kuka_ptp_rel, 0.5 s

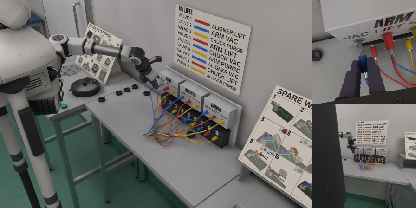R joints -56 102 93 112 104 66 -56, 805 -10 159, 48 -5 -87, -10 -100 0, 13. Torso joints 688. Camera -101 -963 917, 58 60 -55, 72 -69 -1

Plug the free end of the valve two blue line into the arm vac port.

PTP_REL {A1 3.01, A2 -0.67, A3 0.56, A4 -5.34, A5 -0.34, A6 -0.47, A7 2.38}
GRIP(0.0)
